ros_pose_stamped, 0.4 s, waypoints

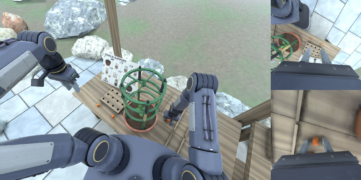R 427 -151 21, 0 0 -100, 0 100 0, 46. L 250 381 494, 0 0 -100, 0 100 0, 36. Base. Camera 42 21 901, 56 16 -81, 28 -96 0
right_pose: {position: {x: 0.4266, y: -0.1513, z: 0.0206}, orientation: {x: 0.002, y: -1.000, z: 0.000, w: 0.001}}
right_gripper: {position: 0.0461}
left_pose: {position: {x: 0.2496, y: 0.3808, z: 0.4939}, orientation: {x: 0.000, y: -1.000, z: 0.000, w: 0.001}}
left_gripper: {position: 0.0358}
base: {forward: 0.0000, left: 0.0000, turn_left: 0.000}

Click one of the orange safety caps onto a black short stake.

right_pose: {position: {x: 0.4266, y: -0.1515, z: 0.0207}, orientation: {x: 0.003, y: -1.000, z: 0.000, w: 0.002}}
right_gripper: {position: 0.0061}
left_pose: {position: {x: 0.2496, y: 0.3806, z: 0.4939}, orientation: {x: -0.001, y: -1.000, z: 0.001, w: 0.002}}
